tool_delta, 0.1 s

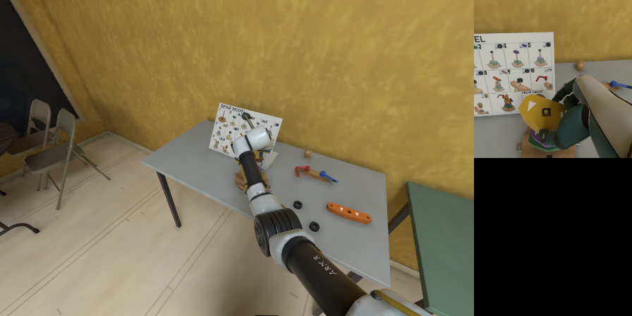R 86 490 694, -35 82 46, 80 0 60, 31, tips 15 15 125, 15 78 125, 6 45 62, -10 42 56, -22 42 51. Base. Camera 722, 0 63 78, 100 0 0

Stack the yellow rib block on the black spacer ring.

R477500531500500500485t501516498i502484498m500500500r500500500l501500500 B500500500
